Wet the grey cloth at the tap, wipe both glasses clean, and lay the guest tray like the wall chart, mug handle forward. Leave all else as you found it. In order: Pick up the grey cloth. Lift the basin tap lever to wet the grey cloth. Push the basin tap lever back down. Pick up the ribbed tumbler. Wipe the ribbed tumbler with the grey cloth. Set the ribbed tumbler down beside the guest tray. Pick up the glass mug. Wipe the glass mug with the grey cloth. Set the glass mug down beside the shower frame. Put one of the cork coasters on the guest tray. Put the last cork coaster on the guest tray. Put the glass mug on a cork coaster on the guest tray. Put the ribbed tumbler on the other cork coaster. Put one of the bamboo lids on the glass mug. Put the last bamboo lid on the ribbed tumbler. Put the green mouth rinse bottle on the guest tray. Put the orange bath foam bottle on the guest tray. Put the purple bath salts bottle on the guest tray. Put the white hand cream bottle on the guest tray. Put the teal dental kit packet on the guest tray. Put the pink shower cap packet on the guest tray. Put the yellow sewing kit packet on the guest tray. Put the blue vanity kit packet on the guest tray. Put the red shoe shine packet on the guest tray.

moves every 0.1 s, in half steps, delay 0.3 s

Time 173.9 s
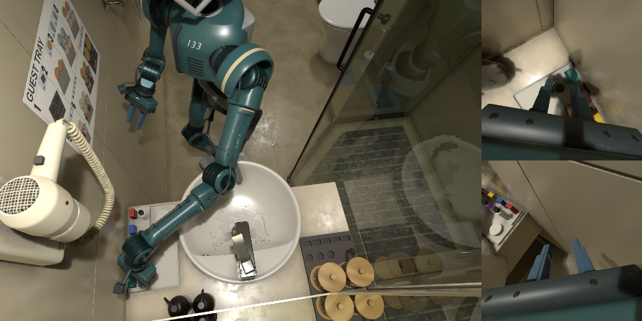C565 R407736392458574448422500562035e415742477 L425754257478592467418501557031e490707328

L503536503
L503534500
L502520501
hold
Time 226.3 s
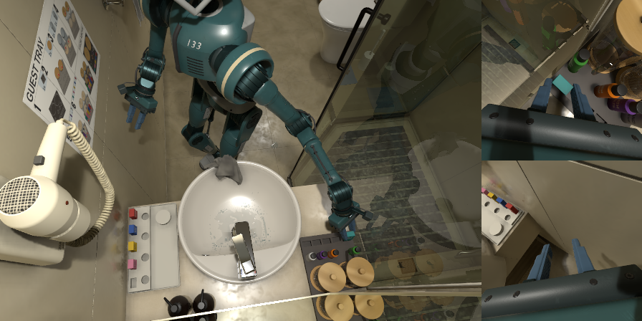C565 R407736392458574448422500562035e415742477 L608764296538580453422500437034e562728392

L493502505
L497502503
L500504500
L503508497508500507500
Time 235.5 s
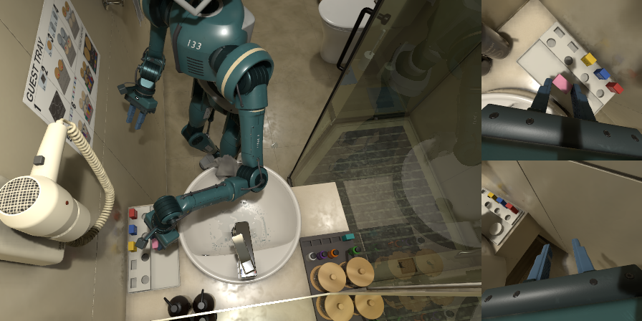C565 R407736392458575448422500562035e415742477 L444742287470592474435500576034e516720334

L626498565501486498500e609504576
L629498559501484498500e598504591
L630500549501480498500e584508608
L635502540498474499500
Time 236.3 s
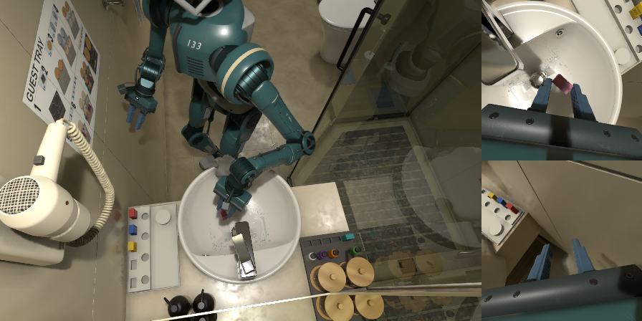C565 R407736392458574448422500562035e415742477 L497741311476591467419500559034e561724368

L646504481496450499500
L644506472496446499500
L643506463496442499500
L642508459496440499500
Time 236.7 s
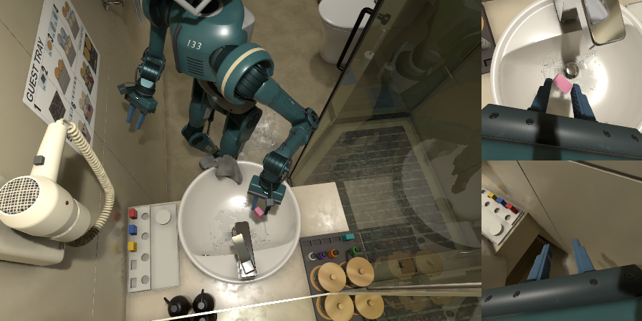C565 R407736392458574448422500562035e415742477 L528741311488590459405501531034e567724391

L640508458494440500500
L640508458494442500500
L640514461496442499500
L635528467494444498500
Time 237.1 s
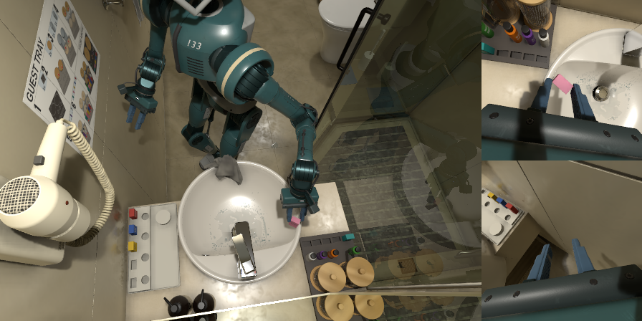C565 R407736392458574448422500562035e415742478 L558742303506589455401501490034e566724396

L620556475494454498500
L598580488497468497500
L566582497498480499500
L537568500498490499500
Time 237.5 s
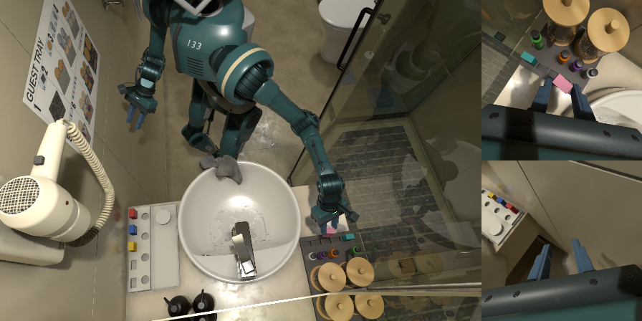C565 R407736392458574448422500562035e415742478 L587747295524587457413500452034e566725389

L516540500
hold
hold
hold
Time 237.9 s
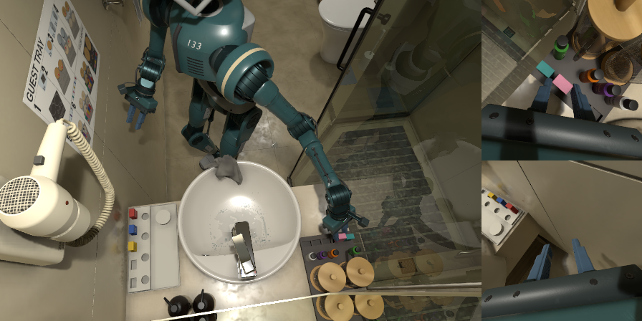C565 R407736392458575448422500562035e415742478 L599762294529587460419500441034e563727388

L497506503494498495500
L496510505488498489500
L499508502
L501506498496500499500
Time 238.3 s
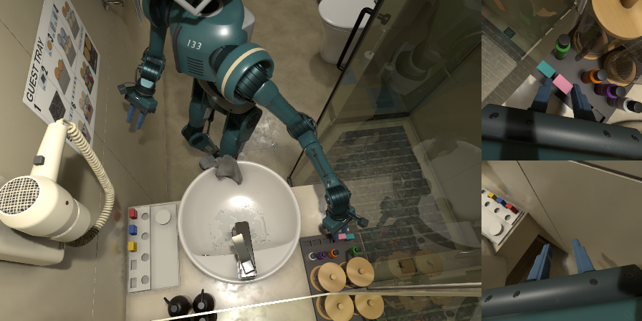C565 R407736392458574448422500562035e415742477 L599762294530586459419500441034e563727388

L500506500
L497506503
L495504506
L492504506
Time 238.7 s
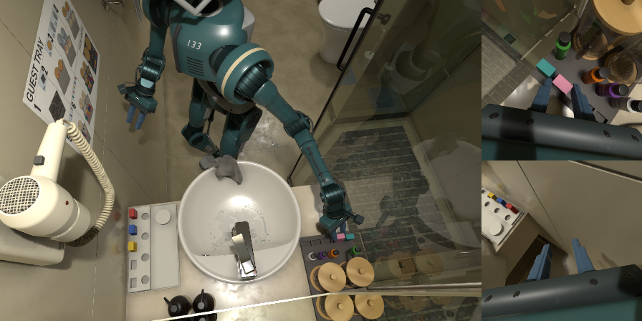C565 R407736392458574448422500562035e415742477 L599764294534583455420500441034e560730391

L495504503
L501506498
L504508495509502505500
L507512492515502510500
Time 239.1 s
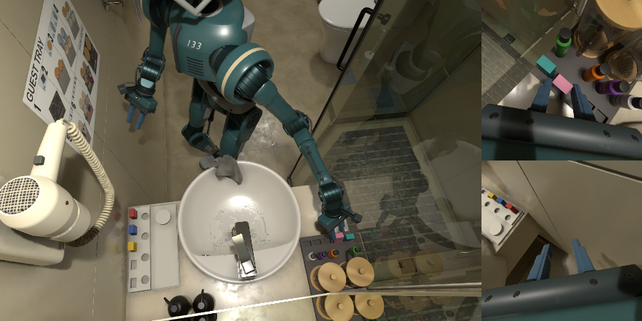C565 R407736392458574448422500562035e415742477 L598765295534582454420500440034e560730392

L505512494513500509500
hold
hold
hold
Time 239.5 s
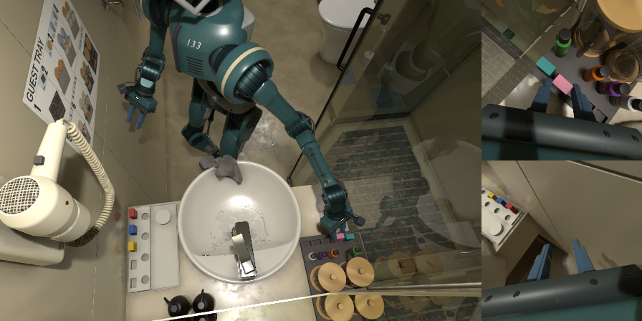C565 R407736392458574448422500562035e415742478 L599765294530586459419500441034e561729389

L500506500
L500500500
L501492498
L501486498
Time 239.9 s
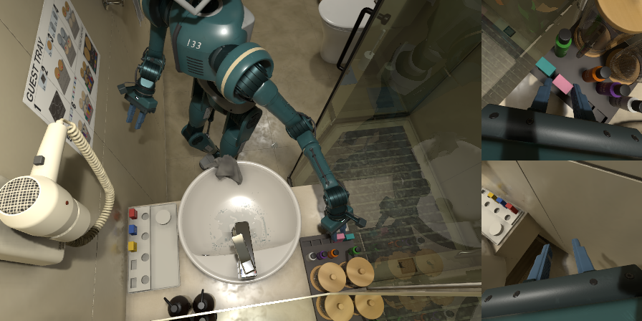C565 R407736392458574448422500562035e415742478 L599765294530587460419500441034e562728388

L500488500
hold
hold
hold
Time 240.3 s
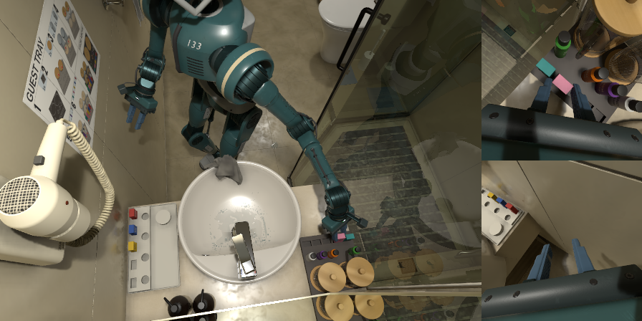C565 R407736392458575448422500562035e415742477 L599763294529587461419501441034e563728388

L499502502495500496500
L499504502492500491500
L499506502494500492500
L500506500
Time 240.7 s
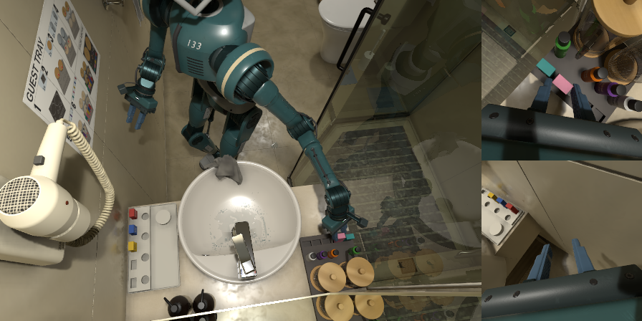C565 R407736392458574448422500562035e415742477 L599763294529587461419501441034e563727388

L500508500
L499506502
L493502505
L492500506
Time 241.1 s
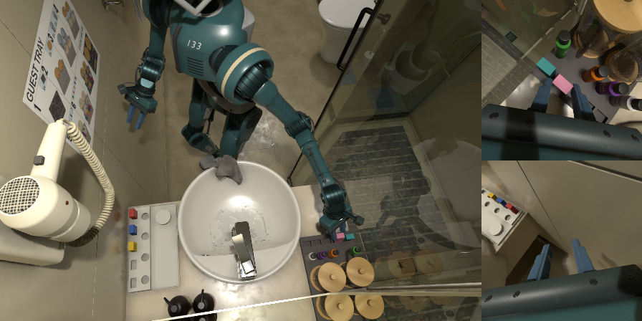C565 R407736392458574448422500562035e415742477 L598764295533584458419502441034e561729390

L496502502
L501504498502500501500
L504506495509500508500
L505506494514502512500
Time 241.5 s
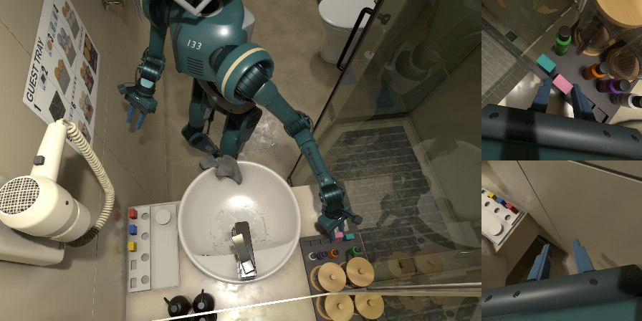C565 R407736392458574448422500562035e415742477 L597765296533584458419502441034e560729391

L504504495512500508500
hold
L498500499500500500500
hold
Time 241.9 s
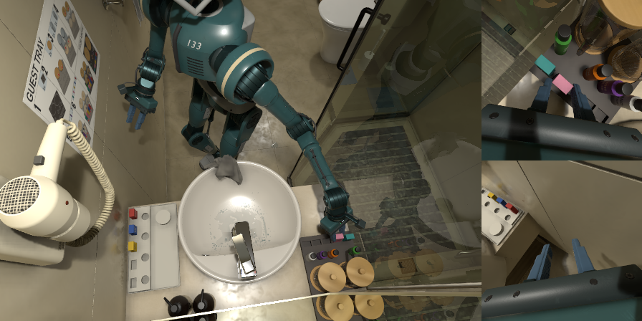C565 R407736392458574448422500562035e415742477 L598766295528589463419501441034e562728388

L500500500500500500510
L500500500500500500507
hold
hold
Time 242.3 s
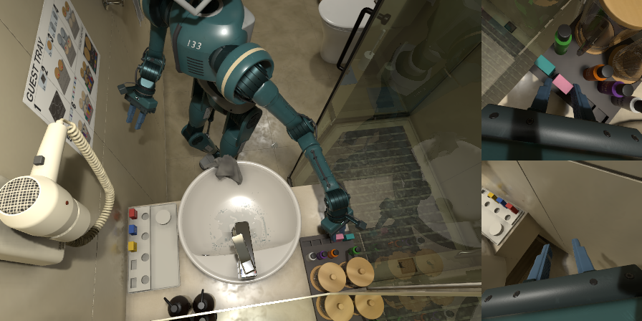C565 R407736392458574448422500562035e415742477 L598766294528589464419502441034e563727386

L499496502
L488472511
L470450522499502502500
L440440535499506502500e503500540
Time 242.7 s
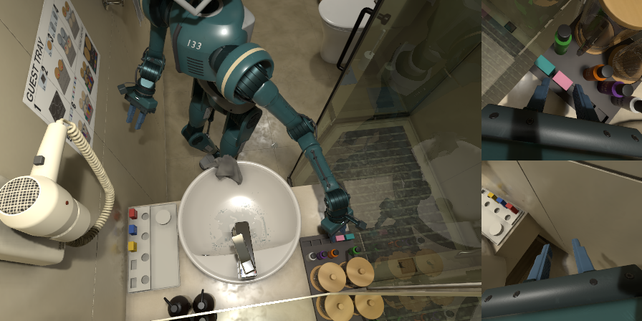C565 R407736392458574448422500562035e415742477 L598766294528589464419502441041e563727386

L411446547502512501500
L388456543504526501500
L376466530506540502503
L371472520509548502500
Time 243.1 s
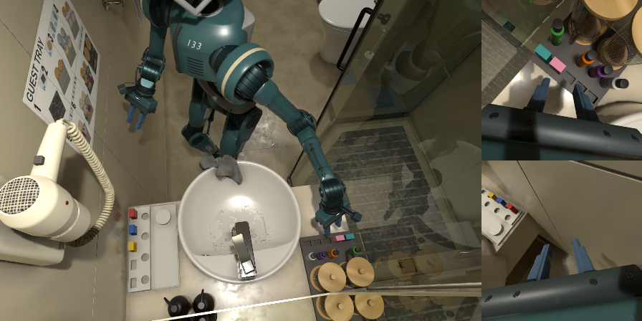C565 R407736392458575448422500562035e415742477 L589756300527589463417501444041e563727391

L367476519510552501500
L366478516510554501500
L365478515509554502500
L365480512509552502500
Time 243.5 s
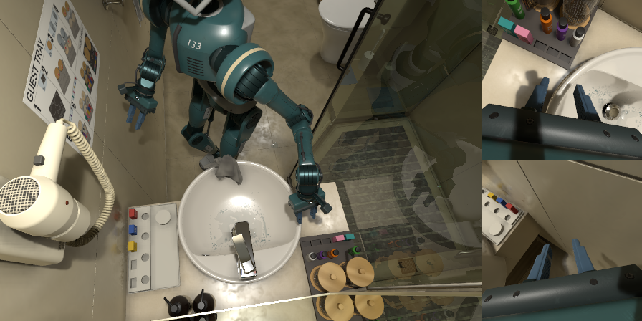C565 R407736392458574448422500562035e415742477 L562748307515591461405503470044e562728397

L365484509509550502500e509490438
L366486505507546501500e520472422
L364492501506544502500e509474407
L364496495505540504500
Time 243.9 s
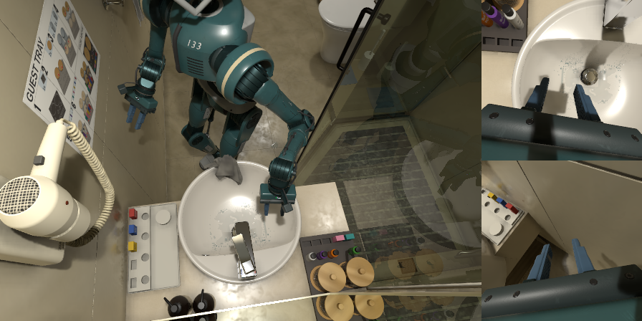C565 R407736392458574448422500562035e415742477 L533744310500593464400503508044e564727391

L363500490503536503500
L366504484502534501500
L367508479500530503500
L368514475499526504500
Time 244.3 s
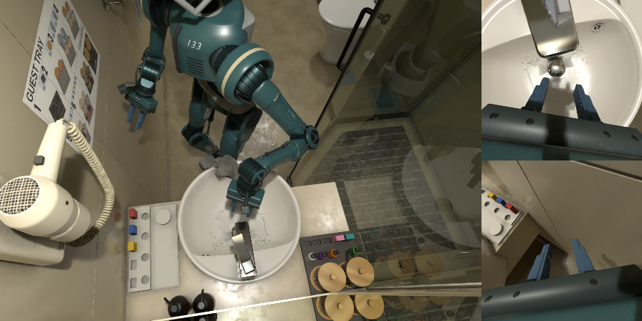C565 R407736392458574448422500562035e415742478 L504743310489595470408501538044e564723373

L367518469499522504500
L370520464499520504500e401512440
L371520462497518503500e393516455
L371522462496518505500e391514466
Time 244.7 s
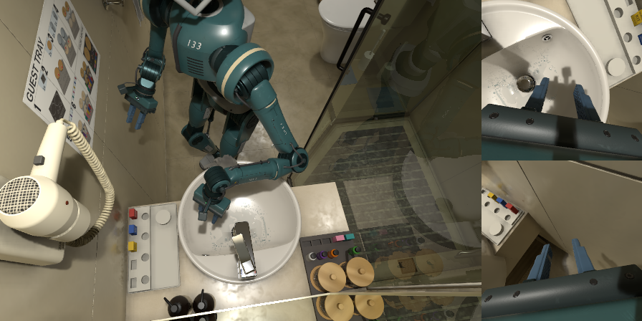C565 R407736392458574448422500562035e415742477 L476746306482595473417500556044e552722351

L371522462496518505500
L371524462496518505500
L371524462495516503500
L375522460495518503500
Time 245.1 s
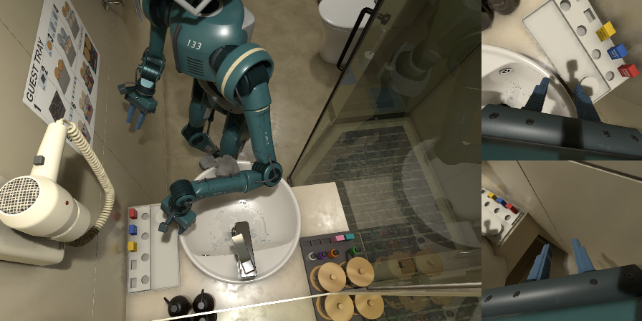C565 R407736392458574448422500562035e415742477 L449751298477594475426500567044e529724341

L385522461496520505500
L417530470496516505500
L450534481
L479524490497504503500
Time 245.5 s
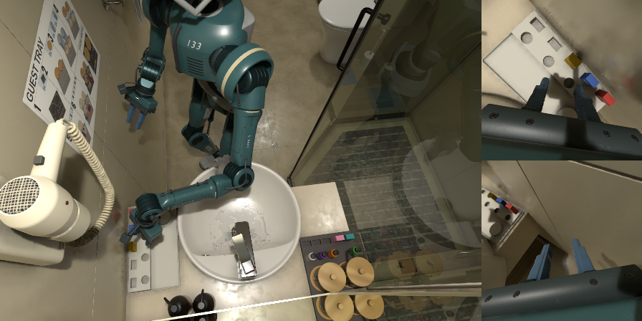C565 R407736392458574448422500562035e415742477 L423756290472593476435500576044e505723337

L494508495
hold
hold
L498514499
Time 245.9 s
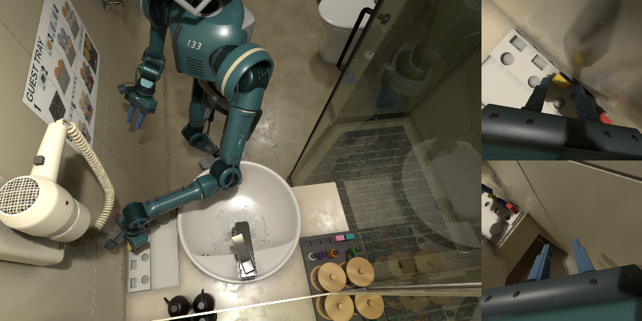C565 R407736392458574448422500562035e415742477 L414762287469592477440500580044e494720337

L497528497
L498534499
L498530499
L498518499
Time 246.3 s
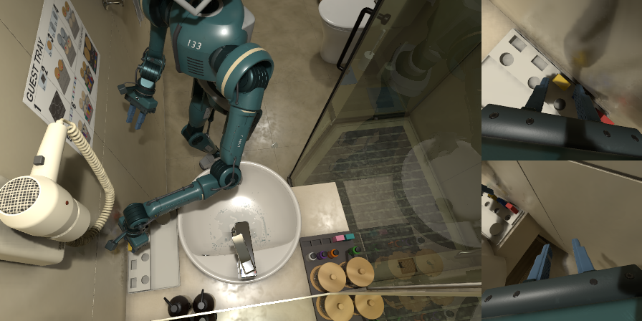C565 R407736392458574448422500562035e415742477 L413764287469592476440500580044e495721337

L500506500
hold
L501500498500500500496
hold
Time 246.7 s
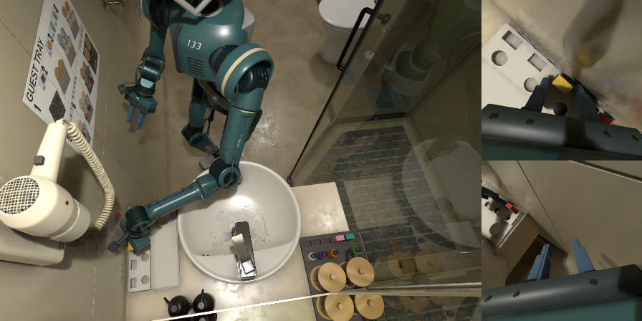C565 R407736392458575448422500562035e415742477 L413769286469592476440500580044e494722339

hold
L500500500500500500496
hold
L500500500500500500496
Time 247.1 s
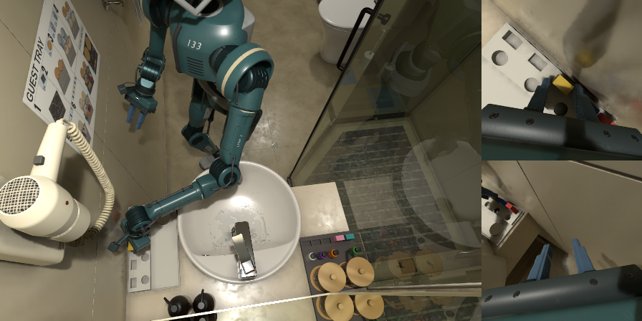C565 R407736392458574448422500562035e415742477 L413769286469592476440500580040e494722339

hold
hold
L500496500500500500496
L500476500
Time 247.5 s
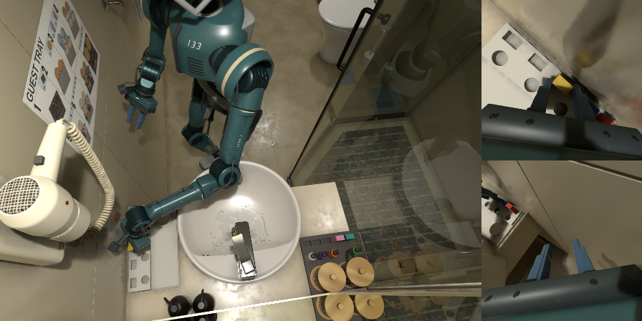C565 R407736392458574448422500562035e415742477 L413769286469592476440500580034e494722339

L500456500
L500466500
L500488500
hold
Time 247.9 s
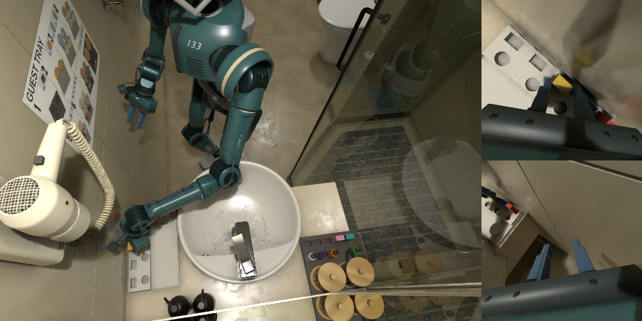C565 R407736392458575448422500562035e415742477 L413765286468592476440500580034e494721338

hold
L527470505
L557440510
L588426518500496500500
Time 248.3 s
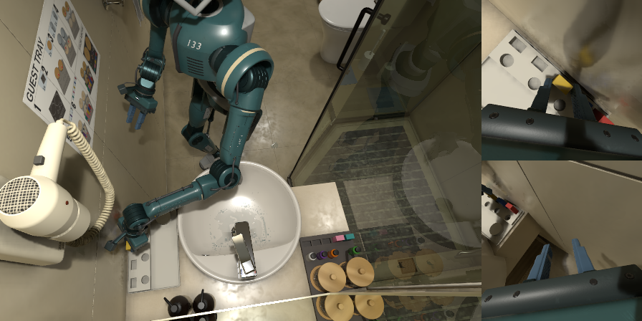C565 R407736392458575448422500562035e415742477 L413762286469592476440500580034e494720337

L605432528501494498500
L619452537501490498500
L628472542500486500500
L632486546500486500500
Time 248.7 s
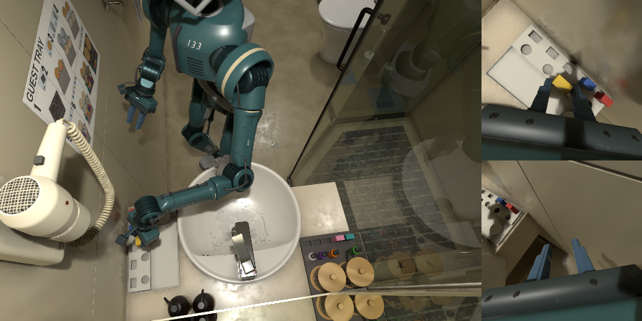C565 R407736392458574448422500562035e415742477 L427750289469592475438500579034e505721335

L632490549501484498500
L632494549501482498500
L632494549500482500500e618488571
L635494543500480500500e604496591
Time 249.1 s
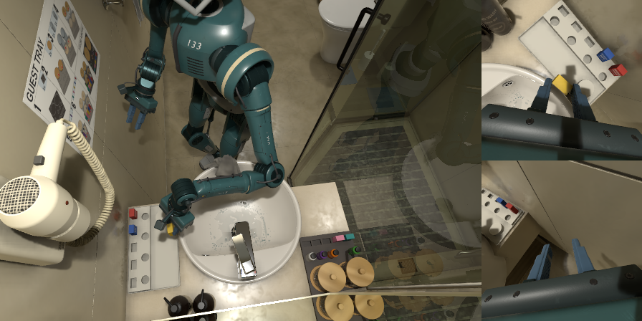C565 R407736392458575448422500562035e415742477 L454744299470591472431500573034e531722339

L636496536498476499500e588502606
L638498527498472499500e572504618
L643498519498466499500e555504625
L645498510498460499500
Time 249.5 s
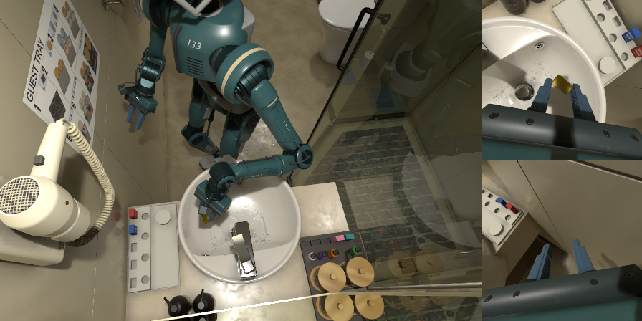C565 R407736392458575448422500562035e415742478 L482742308474591468422500563034e556720354

L646500500498456499500
L645500489497452497500
L646502479497448497500
L643504470496444499500
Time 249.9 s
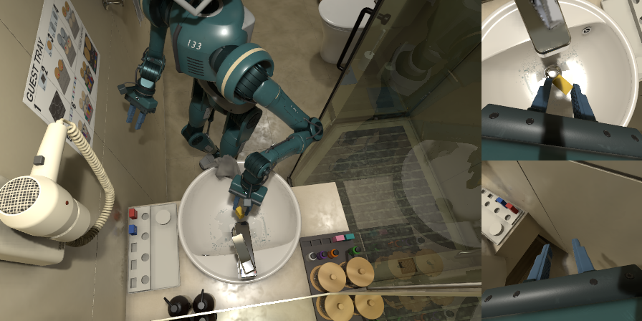C565 R407736392458575448422500562035e415743477 L511741312483590461409500541034e568721380

L642504465496442499500
L640506461496440499500
L639508459496440499500
L636516462496442499500
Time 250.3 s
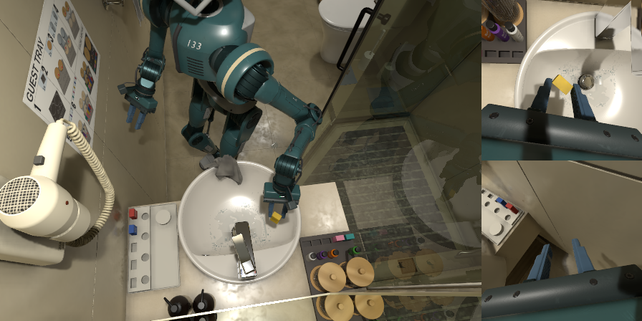C565 R407736392458574448422500562035e415742477 L542741306499589455400501504034e569721394

L632532464496444499500
L615560468496454499500
L595584474497466497500
L563584483498478496500e488510492
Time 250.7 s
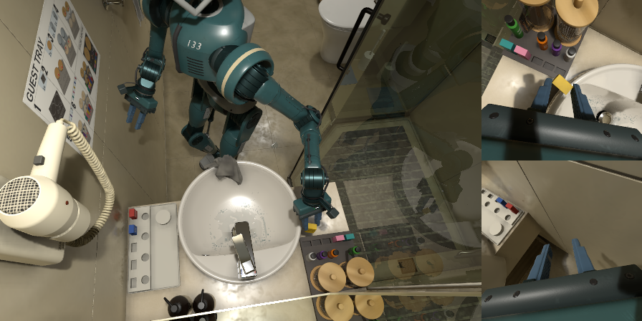C565 R407736392458574448422500562035e415743477 L571743298518588456408500462034e568722392

L533570492500488497500
L515540498
hold
hold
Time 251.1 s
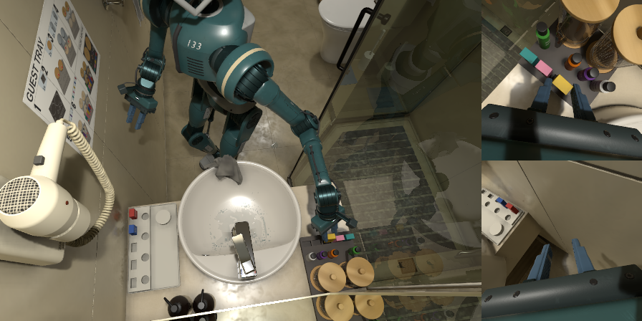C565 R407736392458574448422500562035e415742477 L589759293529587460418501442034e566725389

hold
L497504503494498495500
L498508506488498492500
L499510504490498494500
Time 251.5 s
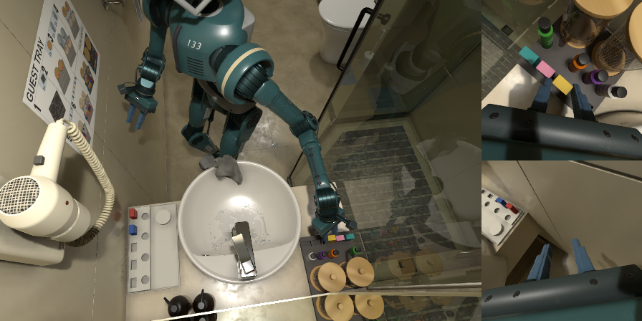C565 R407736392458574448422500562035e415742477 L590763293530587460419501442034e565726389

L500508500
L498506499
L499504502
L496502505
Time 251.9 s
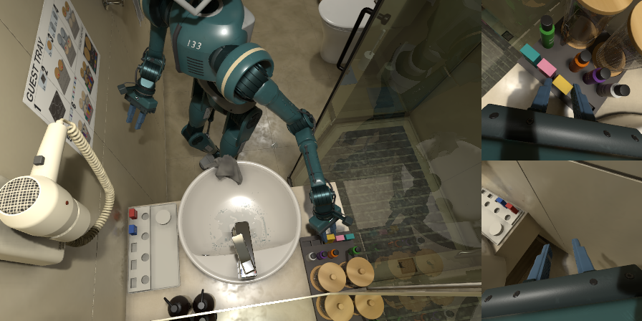C565 R407736392458574448422500562035e415742477 L589764293533583455419501441034e563727392

L493502505
L496502502
L500504500502500501500
L503506497508502507500
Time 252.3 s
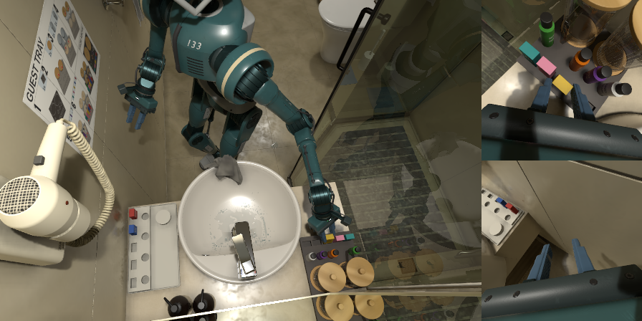C565 R407736392458574448422500562035e415742477 L589765294534583455419501441034e562728393

L505508494515502510500
L504504495512500508500
L501500498505500504500
hold
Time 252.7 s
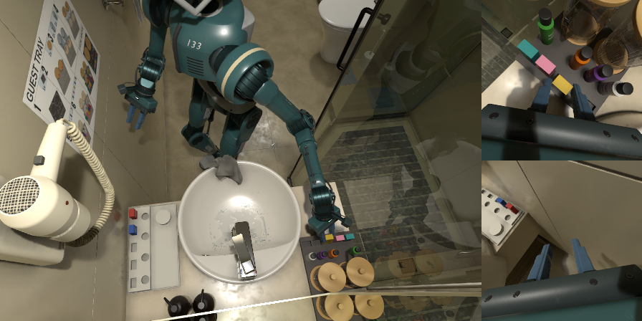C565 R407736392458574448422500562035e415742477 L589766293531586458419500441034e563728392

hold
L500500500500500500510
L500500500500500500507
hold
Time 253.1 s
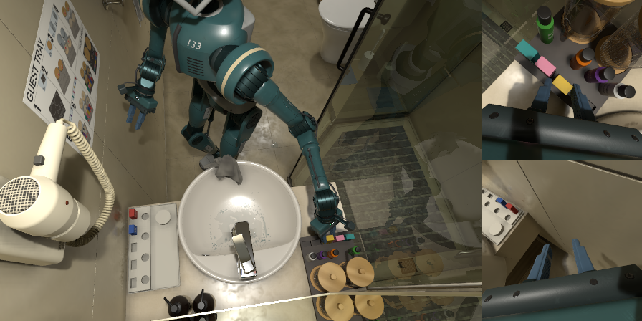C565 R407736392458574448422500562035e415742477 L589766293528588462419501441034e564726388

hold
L497496500
L489470509
L476444521500502500500
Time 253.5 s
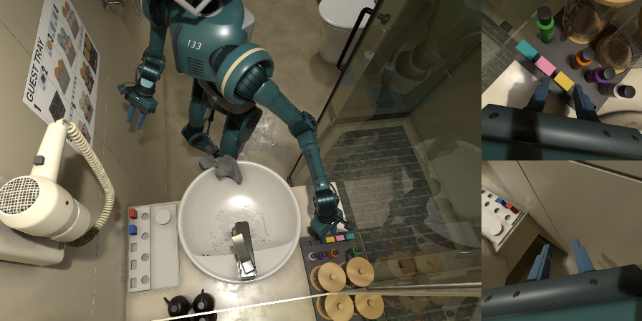C565 R407736392458574448422500562035e415742477 L589766293528588462419501441041e564726388

L444434536500510500500
L411440544500522500500
L385458538502536501500
L372474529504548501503
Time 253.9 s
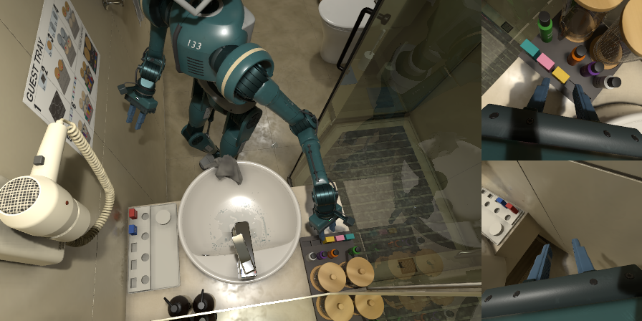C565 R407736392458574448422500562035e415742477 L585758296528588461418500443041e565726390

L367484522504554501500e509490511
L364486519504558501500
L362488515504558501500
L361488514504556501500
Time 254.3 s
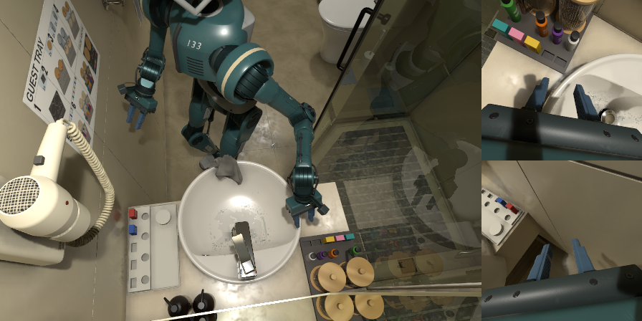C565 R407736392458575448422500562035e415742477 L560750304516588456405501468044e565726398

L361492514504552501500
L360494511504550501500
L360498505504546501500
L360500503503542500500
